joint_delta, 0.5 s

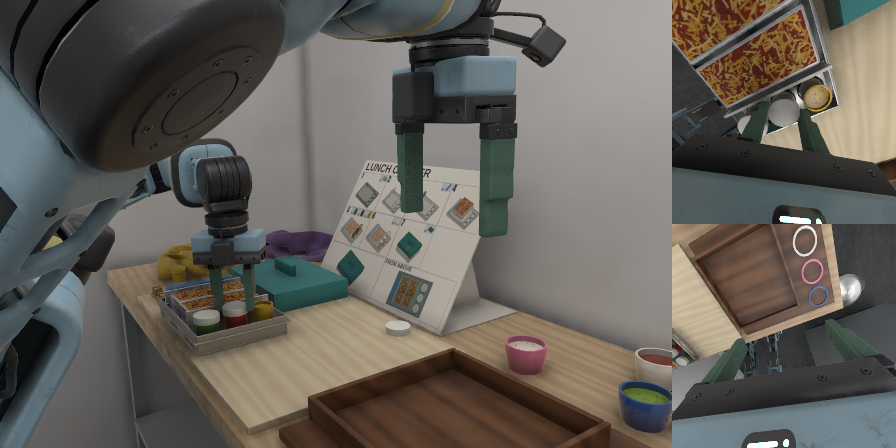R joints -3 137 57 87 128 -102 36, 481 -307 295, 0 0 -100, 0 -100 0, 110. L joints 137 46 -94 129 103 -89 142, 388 172 74, 2 1 -100, 87 -50 1, 41. Torso joints 362. Base. Camera 214 -699 380, 38 90 -20, 92 -39 -3

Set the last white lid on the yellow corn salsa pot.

L504498504495506496498515 B500500500
